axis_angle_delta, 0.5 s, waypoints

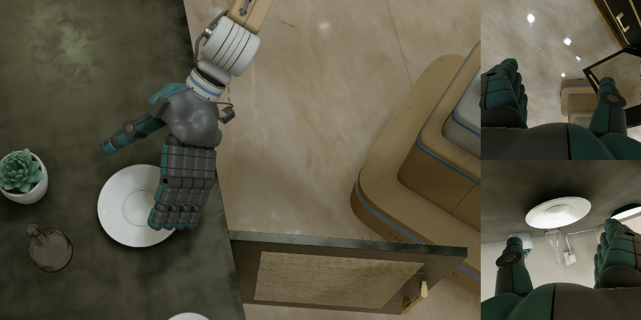R 672 -493 402, 81 -10 -58, 28 93 23, 156, tips 0 -96 180, 43 93 184, 14 93 184, -14 93 184, -43 93 184. L 675 241 325, 0 0 -100, 0 -100 0, 156, tips 0 97 180, 43 -93 183, 14 -93 183, -14 -93 183, -43 -93 183. Camera 960 -128 1653, -30 -19 -93, -56 83 1

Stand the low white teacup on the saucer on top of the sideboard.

right position: -0.2 0.0 0.1; rotation: 0.33 0.85 0.42 0.1; thumb: 0.0 0.1 0.0; index: 0.0 -0.1 0.0; middle: 0.0 0.0 0.0; ring: 0.0 0.0 0.0; little: 0.0 0.0 0.0
left position: 0.0 0.0 0.0; rotation: 0.65 0.47 -0.60 0.1
